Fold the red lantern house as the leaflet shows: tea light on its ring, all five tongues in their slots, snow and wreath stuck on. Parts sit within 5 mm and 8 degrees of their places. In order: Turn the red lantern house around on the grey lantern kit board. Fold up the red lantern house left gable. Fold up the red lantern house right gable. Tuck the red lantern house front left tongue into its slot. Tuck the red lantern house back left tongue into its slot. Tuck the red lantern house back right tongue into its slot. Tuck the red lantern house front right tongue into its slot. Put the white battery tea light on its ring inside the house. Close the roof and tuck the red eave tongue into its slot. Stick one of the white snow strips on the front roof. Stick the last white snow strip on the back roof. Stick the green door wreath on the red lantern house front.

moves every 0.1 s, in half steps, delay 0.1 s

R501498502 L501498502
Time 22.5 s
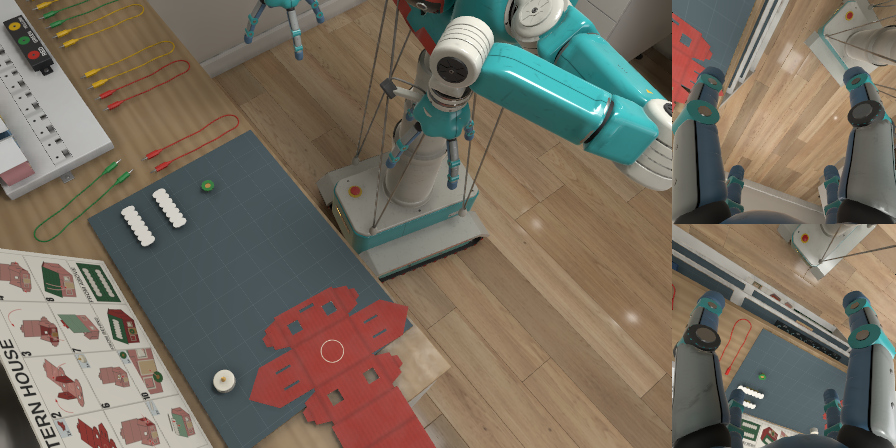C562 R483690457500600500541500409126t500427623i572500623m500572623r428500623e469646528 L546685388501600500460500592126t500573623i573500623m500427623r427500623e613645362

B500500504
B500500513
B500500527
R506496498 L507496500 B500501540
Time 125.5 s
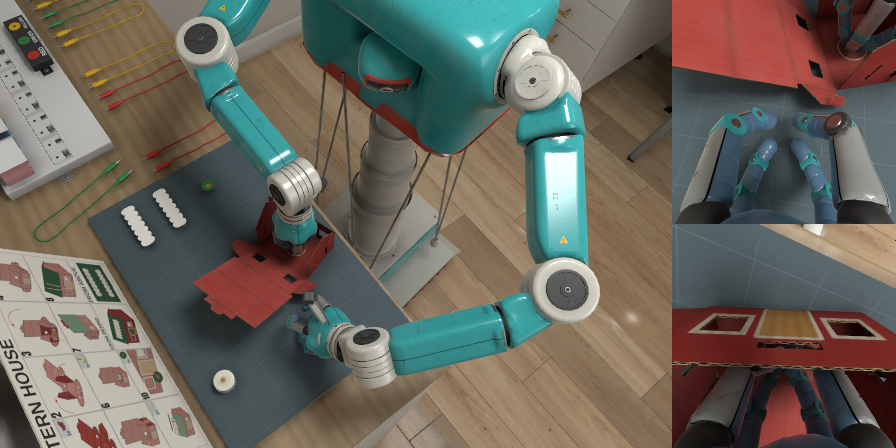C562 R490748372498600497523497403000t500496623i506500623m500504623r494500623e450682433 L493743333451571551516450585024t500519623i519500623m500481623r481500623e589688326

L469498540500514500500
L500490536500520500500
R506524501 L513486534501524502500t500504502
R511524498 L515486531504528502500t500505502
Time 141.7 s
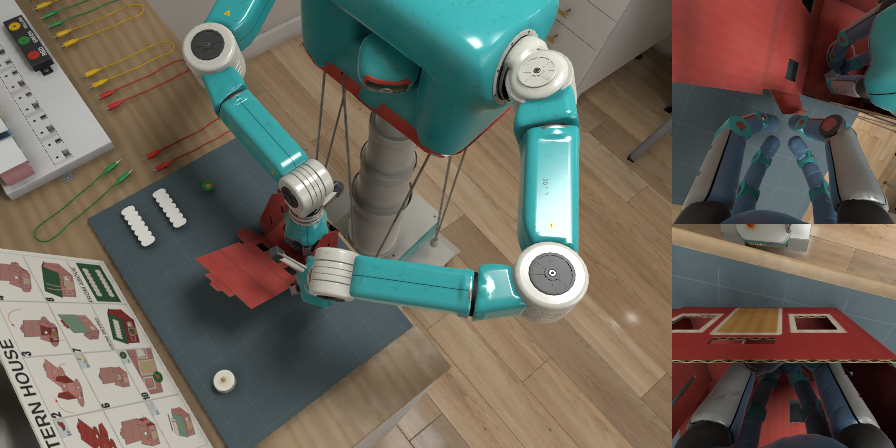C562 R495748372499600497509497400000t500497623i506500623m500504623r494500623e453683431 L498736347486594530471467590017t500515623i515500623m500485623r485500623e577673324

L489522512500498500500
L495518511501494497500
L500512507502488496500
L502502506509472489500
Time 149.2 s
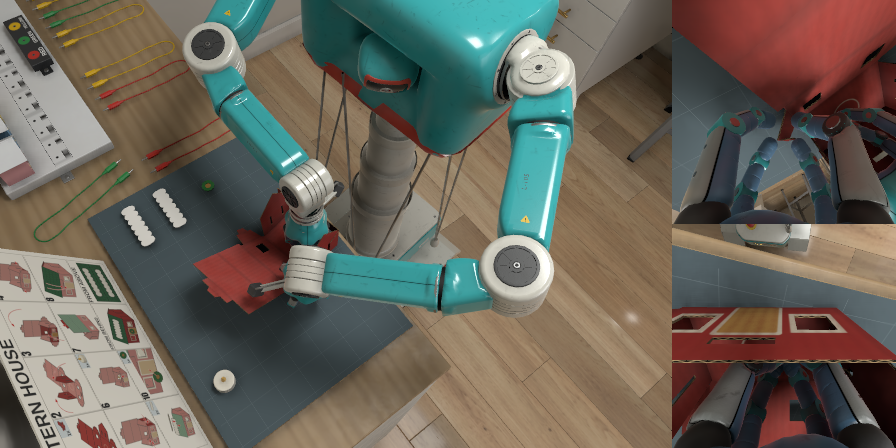C562 R495748372499600497509497400000t500497623i506500623m500504623r494500623e453683431 L495740349496595530414481547024t500519623i520500623m500481623r480500623e568672325

L498484487r501500500
L496480483500502500500
L501474480499512503500
L513472480497522507500
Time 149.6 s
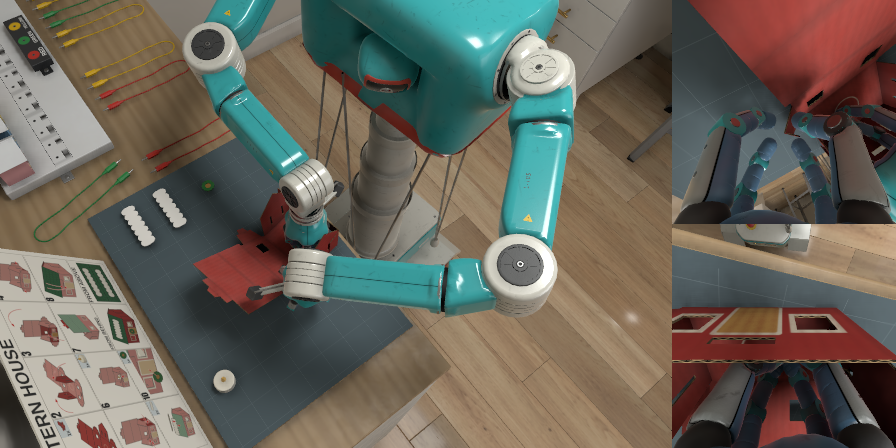C562 R495748372499600497509497400000t500497623i506500623m500504623r494500623e453683431 L495737347496595530414481547025t500519623i519500623m500481623r481500623e568670325

L531474485498534511500
L544478490499538513500
L533486495500526507500
hold
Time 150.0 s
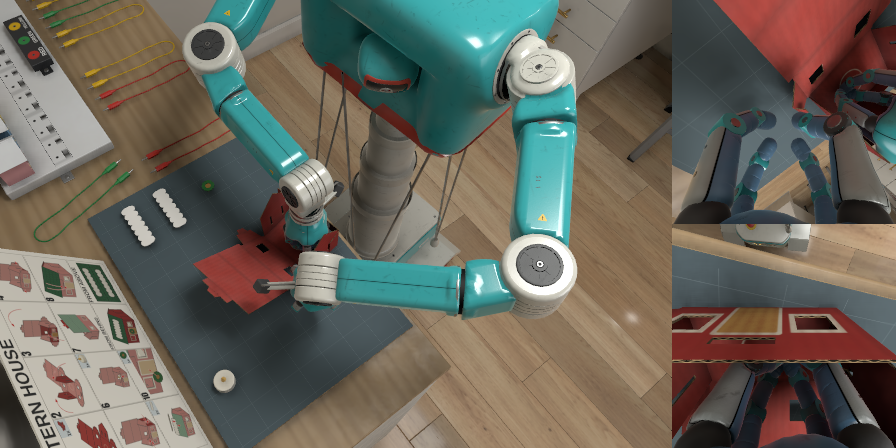C562 R495748372499600497509497400000t500497623i506500623m500504623r494500623e453683431 L502732343496595530430476567025t500519623i519500623m500481623r481500623e575668323

hold
hold
L499502496501510512500
L498504489501520523500
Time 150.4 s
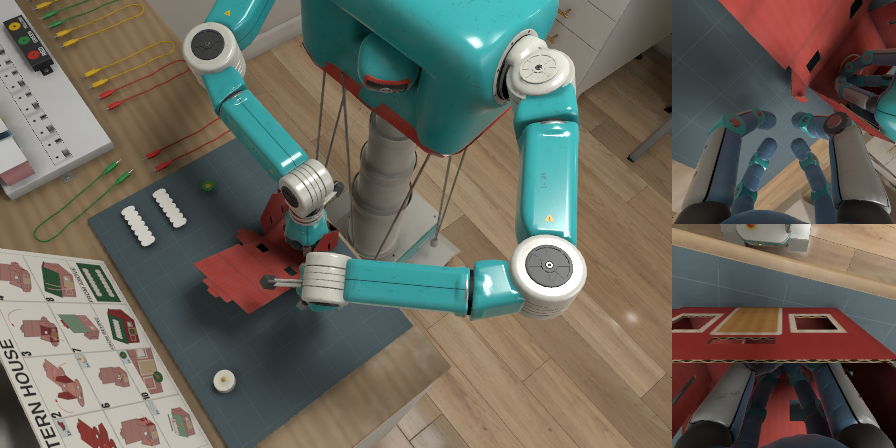C562 R495748372499600497509497400000t500497623i506500623m500504623r494500623e453683431 L502732343496595530431476568025t500519623i519500623m500481623r481500623e575668323

L499506484503530534500
L497508481505538540500
L496510479504540543500
L496510479505540544500
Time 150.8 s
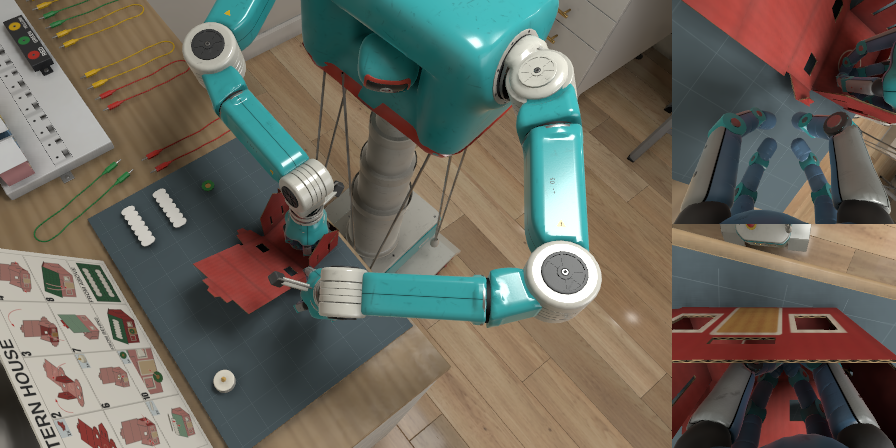C562 R495748372499600497509497400000t500497623i506500623m500504623r494500623e453683431 L501733341482592535454461580025t500519623i519500623m500481623r481500623e582671323

L496510479504540545500
L496510479504540545500
L496510479503540544500
L491516482503538541500
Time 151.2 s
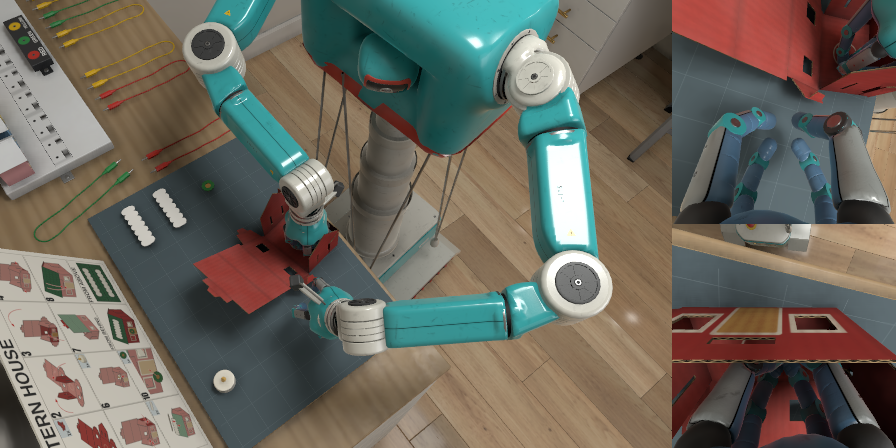C562 R495748372499600497509497400000t500497623i506500623m500504623r494500623e453683431 L499735336463580547499449586025t500519623i519500623m500481623r481500623e589682325

L471532500504530531500
L450544519503520519500e445546515
L441534537501514509500e440528514
L447516547499510503500e447514511
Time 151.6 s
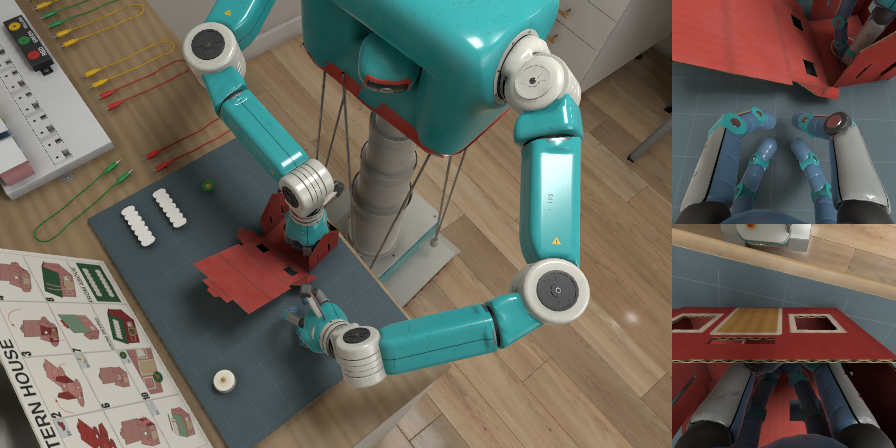C562 R495748372499600497509497400000t500497623i506500623m500504623r494500623e453683431 L491742337458571557526449582025t500519623i519500623m500481623r481500623e580691327

L475498543498512501500
L503486534498516501500
L515482531501522502500
L518484524504526502500t500503501
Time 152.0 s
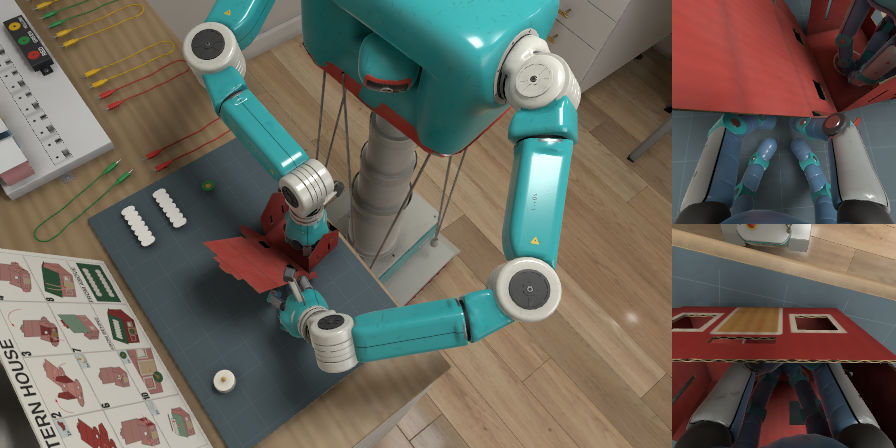C562 R495748372499600497509498400000t500497623i506500623m500504623r494500623e453683431 L487742344462571560534450580022t500517622i519500623m500481623r481500623e577691328

L520490520506528501500t500503501
L523496516504528502500
L521500510504528502500
L519504504506528501500
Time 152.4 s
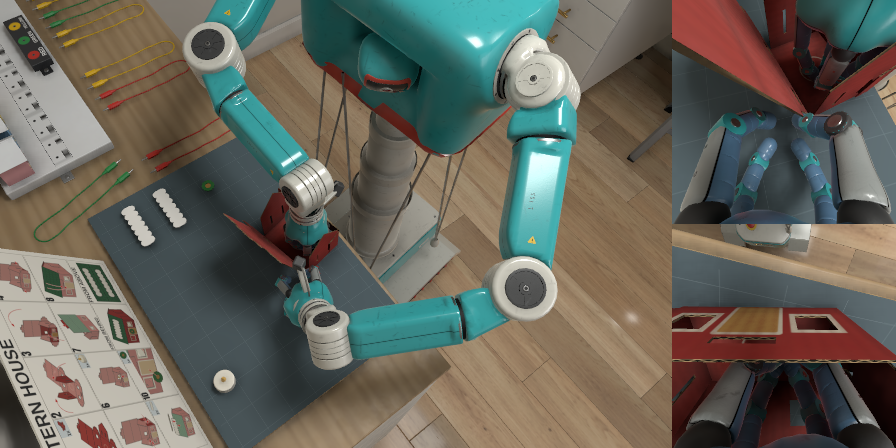C562 R496748372499600497509497400000t500497623i506500623m500504623r494500623e453683431 L492741349474568568550449570025t500520623i519500623m500481623r481500623e575691328

L514502500504532499500
L509500503504536499500
L504500509507536500500t500500501
L502502513512532499500
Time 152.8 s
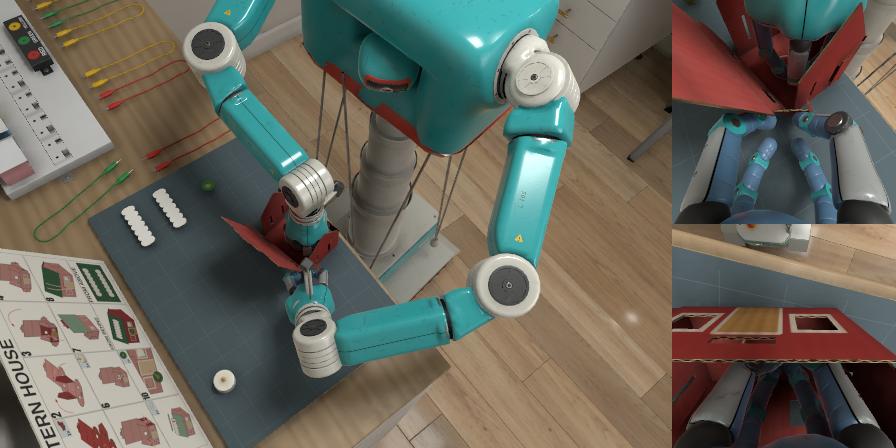C562 R496748372499600497509497400000t500497623i506500623m500504623r494500623e453683431 L495741350493565576567446552026t500520623i519500623m500481623r481500623e565692331

L503502512514524500500t500499500
L503500512514518500500
L504500509
L506500508
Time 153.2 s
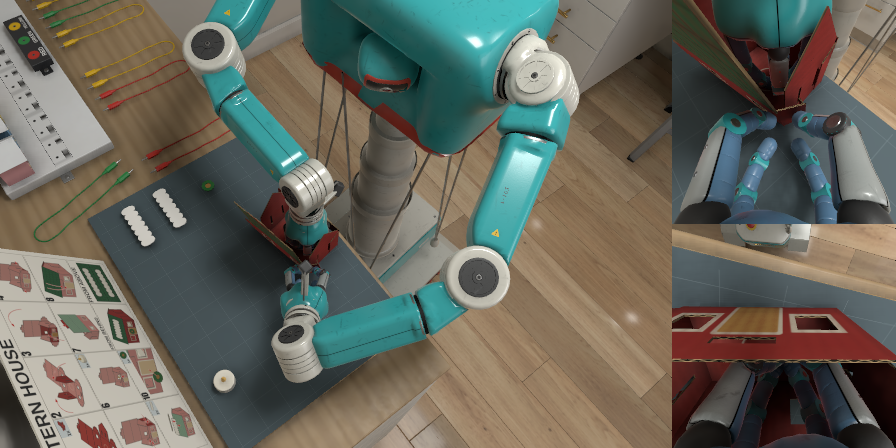C562 R496748372499600497509498400000t500497623i506500623m500504623r494500623e453683431 L496742353506558581574442536025t500519624i519500623m500481623r481500623e559693334

L506498506i501500501
L505498504
L504498502500492500500
L503498501500486500500
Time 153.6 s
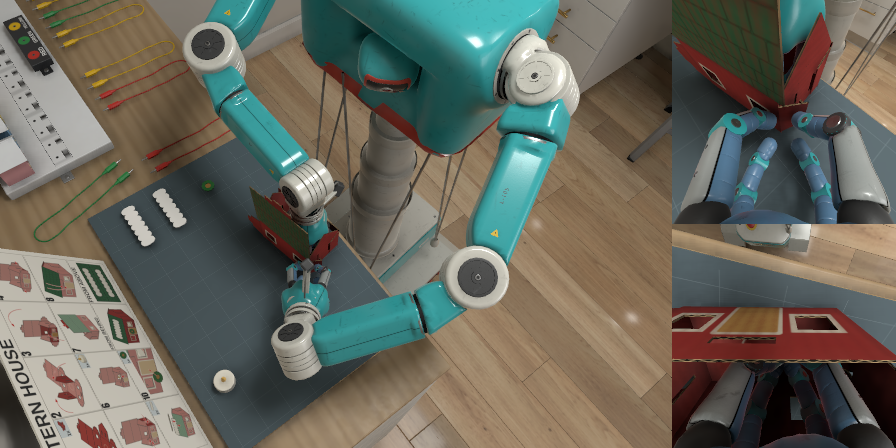C562 R496748372499600497509498400000t500497623i506500623m500504623r494500623e453683431 L497742354507557582574442535025t500519623i519500623m500481623r481500623e560694334

L503498501500490500500
Li501500500
hold
hold
